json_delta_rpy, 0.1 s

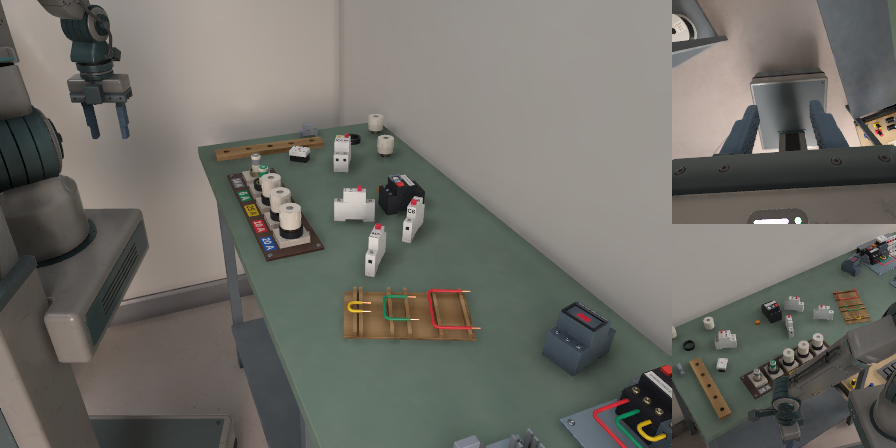R 416 4 937, 0 1 -100, 1 -100 -1, 52. Base. Camera -690 -476 1378, 85 0 -52, 0 -100 0

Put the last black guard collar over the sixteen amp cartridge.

{"base": {"forward": 30.4, "left": 0.4, "turn_left": 1.8}}
